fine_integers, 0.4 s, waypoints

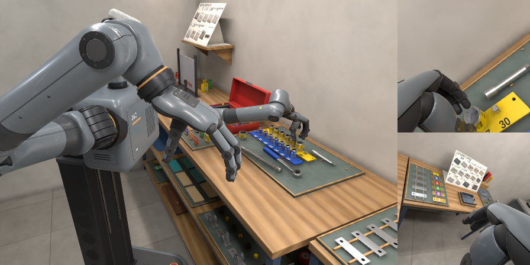R 423 -398 1198, 0 0 -100, 100 0 0, 96, tips 17 -13 122, 29 106 123, 6 107 125, -18 107 121. L 674 396 889, 5 4 -100, -79 -62 -7, 25, tips 17 -26 124, 25 -67 125, 6 -68 124, -13 -40 67. Base. Camera 530 -813 1453, -23 88 -42, 97 24 -2
42262,-39783,119814,22253,22158,-62,9600,1685,-1271,12193,2906,10597,12349,560,10700,12461,-1797,10680,12108,67433,39579,88878,-27713,13495,-496,2533,1675,-2570,12363,2534,-6713,12474,560,-6793,12429,-1311,-4026,6658,0,0,0

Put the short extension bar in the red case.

42256,-39801,119808,22262,22172,-55,9600,1682,-1267,12195,2905,10593,12350,560,10697,12462,-1797,10676,12109,77300,36134,87375,-28247,13816,-165,2491,1633,-2617,12317,2520,-6732,12478,560,-6795,12425,-1313,-3994,6708,1,0,2
